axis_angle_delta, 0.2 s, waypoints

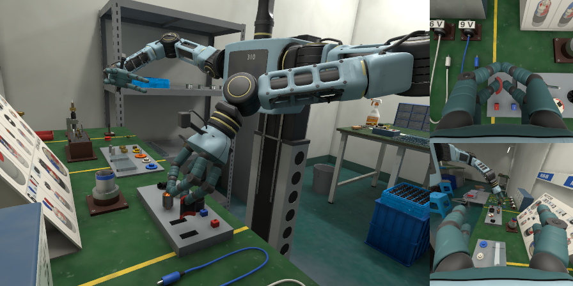R 448 -238 288, 2 100 -7, 98 -1 20, 112, tips 19 -66 131, 19 66 131, -19 66 131, -19 -66 131. L 492 290 112, 58 -1 -81, -1 -100 0, 0, tips 19 6 130, 19 -7 130, -19 -9 131, -19 9 131. Base. Camera 680 663 323, -55 -79 -26, -83 55 6

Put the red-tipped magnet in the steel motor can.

right position: 0.0 0.0 0.0; rotation: -0.47 -0.83 0.31 0.1
left position: 1.8 -4.0 2.9; rotation: 0.56 0.67 -0.49 0.1; thumb: 0.0 -0.2 -0.1; index: 0.0 0.3 -0.2; middle: 0.0 0.4 -0.2; ring: 0.0 -0.4 -0.2
base: 0.0 0.0 0.0
